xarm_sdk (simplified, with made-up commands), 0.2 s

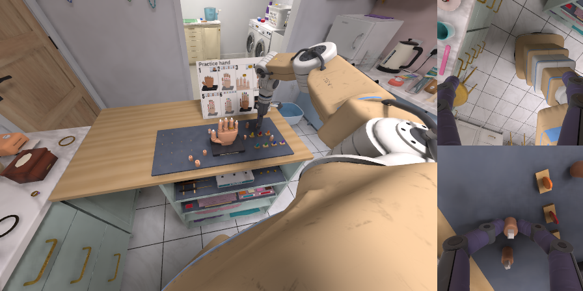R 399 -597 33, -1 0 -100, -63 78 1, 12, tips 0 -14 145, 0 14 146. L 305 297 336, 0 0 -100, 0 -100 0, 126, tips 0 75 146, 0 -74 147. Base. Head -40 48. Camera 80 -53 536, 51 -43 -74, -65 -76 0
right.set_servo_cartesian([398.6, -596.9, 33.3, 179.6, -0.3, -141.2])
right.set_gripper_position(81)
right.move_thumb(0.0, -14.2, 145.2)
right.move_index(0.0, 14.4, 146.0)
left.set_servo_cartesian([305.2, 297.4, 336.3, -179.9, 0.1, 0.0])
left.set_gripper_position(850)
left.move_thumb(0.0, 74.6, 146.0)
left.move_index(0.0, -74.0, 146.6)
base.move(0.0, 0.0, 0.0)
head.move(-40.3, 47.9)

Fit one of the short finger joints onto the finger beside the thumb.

right.set_servo_cartesian([398.9, -593.8, 54.2, 179.8, -0.2, -140.5])
right.set_gripper_position(0)
right.move_thumb(0.0, -2.0, 140.7)
right.move_index(0.0, -3.8, 138.5)
left.set_servo_cartesian([305.1, 297.7, 336.3, -179.9, 0.1, 0.0])
base.move(0.0, 0.1, 0.0)
